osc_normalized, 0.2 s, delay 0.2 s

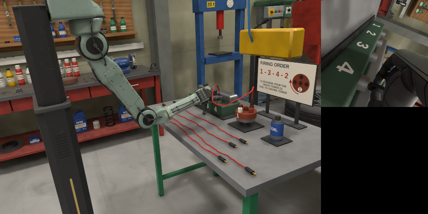R 835 93 114, 96 -8 -28, 10 99 5, 2, tips 20 42 127, 24 71 130, 8 55 75, -14 52 68. Base. Camera -150 -1023 575, 42 85 -32, 88 -47 -8

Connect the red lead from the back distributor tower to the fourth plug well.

[-0.002, -0.013, -0.003, 0.006, 0.003, -0.176, 1.00, 0.000, 0.000, 0.000, 0.000, 0.000, 0.000, 0.000, 0.000, 0.000, 0.000, 0.000, 0.000, 0.000, 0.000, 0.000]
